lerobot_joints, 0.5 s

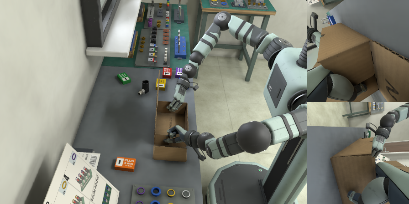R joints 107 42 40 106 -6 -4 -130, 527 -92 32, 53 17 -83, -6 98 16, 8, tips 11 28 102, 17 48 104, 4 48 104, -10 48 102. L joints 108 34 24 113 -31 29 -152, 550 113 38, 86 5 -51, -5 100 2, 0, tips 13 -36 103, 14 -45 104, 6 -38 53, -8 -36 47. Torso joints 653. Base. Camera 585 908 936, 2 -76 -66, -100 -6 3
{"right_j1.pos": 107.0, "right_j2.pos": 41.6, "right_j3.pos": 39.9, "right_j4.pos": 105.6, "right_j5.pos": -5.9, "right_j6.pos": -3.8, "right_j7.pos": -129.7, "right_grip.pos": 9, "right_thumb_x.pos": 11.2, "right_thumb_y.pos": 28.1, "right_thumb_z.pos": 102.1, "right_index_x.pos": 17.4, "right_index_y.pos": 48.1, "right_index_z.pos": 104.1, "right_middle_x.pos": 3.9, "right_middle_y.pos": 48.4, "right_middle_z.pos": 104.2, "right_ring_x.pos": -10.3, "right_ring_y.pos": 48.4, "right_ring_z.pos": 102.3, "left_j1.pos": 108.3, "left_j2.pos": 33.9, "left_j3.pos": 23.7, "left_j4.pos": 113.3, "left_j5.pos": -31.4, "left_j6.pos": 28.6, "left_j7.pos": -152.3, "left_grip.pos": 0, "left_thumb_x.pos": 13.4, "left_thumb_y.pos": -36.4, "left_thumb_z.pos": 103.2, "left_index_x.pos": 14.0, "left_index_y.pos": -45.1, "left_index_z.pos": 103.6, "left_middle_x.pos": 5.7, "left_middle_y.pos": -38.0, "left_middle_z.pos": 52.9, "left_ring_x.pos": -8.3, "left_ring_y.pos": -35.9, "left_ring_z.pos": 46.6, "t1.pos": 652.7, "forward.pos": 0.0, "left.pos": 0.0, "turn_left.pos": 0.0}

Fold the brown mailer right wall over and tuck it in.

{"right_j1.pos": 101.2, "right_j2.pos": 42.3, "right_j3.pos": 39.2, "right_j4.pos": 103.1, "right_j5.pos": -13.1, "right_j6.pos": -3.5, "right_j7.pos": -136.4, "right_grip.pos": 0, "right_thumb_x.pos": 13.2, "right_thumb_y.pos": 33.5, "right_thumb_z.pos": 101.2, "right_index_x.pos": 17.4, "right_index_y.pos": 43.5, "right_index_z.pos": 103.1, "right_middle_x.pos": 3.9, "right_middle_y.pos": 46.4, "right_middle_z.pos": 104.1, "right_ring_x.pos": -10.3, "right_ring_y.pos": 46.2, "right_ring_z.pos": 101.3, "left_j1.pos": 106.8, "left_j2.pos": 33.8, "left_j3.pos": 23.4, "left_j4.pos": 112.3, "left_j5.pos": -32.7, "left_j6.pos": 28.1, "left_j7.pos": -153.8, "left_grip.pos": 0, "left_thumb_x.pos": 19.4, "left_thumb_y.pos": -65.8, "left_thumb_z.pos": 85.1, "left_index_x.pos": 22.9, "left_index_y.pos": -12.6, "left_index_z.pos": 77.8, "left_middle_x.pos": 5.7, "left_middle_y.pos": -38.0, "left_middle_z.pos": 52.8, "left_ring_x.pos": -8.3, "left_ring_y.pos": -35.8, "left_ring_z.pos": 46.8, "t1.pos": 651.8, "forward.pos": 0.1, "left.pos": 0.0, "turn_left.pos": 0.0}
